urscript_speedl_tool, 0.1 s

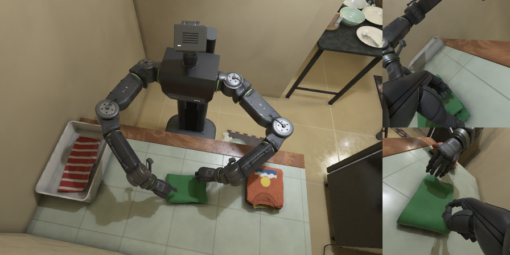R -99 981 194, -6 100 2, 94 6 -35, 0, tips 28 66 79, 24 92 102, 4 34 54, -9 31 50, -19 31 46. L 82 991 261, -10 99 3, 96 11 -25, 49, tips 14 3 105, 19 -60 108, 4 -57 106, -12 -54 103, -25 -55 93. Base. Camera 1909, 2 89 46, 100 -2 0

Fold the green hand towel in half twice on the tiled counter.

speedl(in_tool([0.000, 0.000, 0.000, 0.00, 0.00, 0.00]), a=5) # right
rq_move(255) # right
set_thumb([0.000, 0.000, 0.000]) # right
set_index([0.000, 0.000, 0.000]) # right
set_middle([0.000, 0.000, 0.000]) # right
set_ring([0.000, 0.000, 0.000]) # right
set_little([0.000, 0.000, 0.000]) # right
speedl(in_tool([-0.008, -0.007, -0.006, -0.02, -0.03, -0.04]), a=5) # left
rq_move(137) # left
set_thumb([0.000, 0.000, 0.000]) # left
set_index([-0.003, 0.031, -0.007]) # left
set_middle([0.000, 0.039, -0.023]) # left
set_ring([0.007, 0.043, -0.021]) # left
set_little([0.016, 0.039, -0.012]) # left
set_base([0.000, 0.000, 0.00])
